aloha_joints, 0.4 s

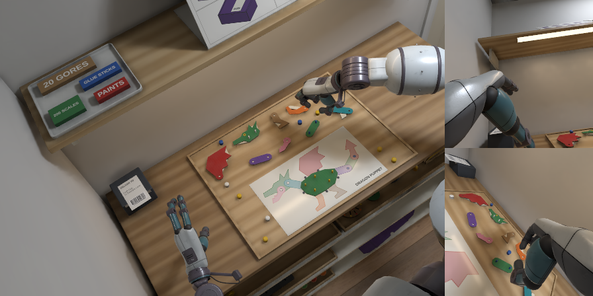R joints 64 63 -63 110 53 -58 36, 680 -298 127, 2 0 -100, 97 24 1, 16, tips 24 33 133, 26 84 135, 9 54 93. L joints 5 32 0 112 -69 11 125, 661 270 170, 74 -54 -40, -53 -9 -85, 119, tips 22 14 152, 30 -130 154, 6 -130 154. Torso joints 555. Base. Camera 38 445 1402, 50 -27 -83, -66 -73 -16
[0.081, 0.562, -0.002, 1.956, -1.199, 0.186, 2.180, 1.00, 0.022, 0.014, 0.152, 0.030, -0.130, 0.154, 0.006, -0.130, 0.154, 1.118, 1.104, -1.100, 1.922, 0.916, -1.007, 0.622, 0.13, 0.024, 0.033, 0.133, 0.026, 0.084, 0.135, 0.009, 0.054, 0.093, 0.555, 0.000, 0.000, 0.000]

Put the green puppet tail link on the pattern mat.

[0.080, 0.565, -0.006, 1.960, -1.201, 0.179, 2.182, 1.00, 0.022, 0.014, 0.152, 0.030, -0.130, 0.154, 0.006, -0.130, 0.154, 1.117, 1.107, -1.099, 1.923, 0.918, -1.003, 0.621, 0.13, 0.024, 0.032, 0.133, 0.026, 0.083, 0.135, 0.008, 0.054, 0.093, 0.555, 0.008, 0.014, -0.008]
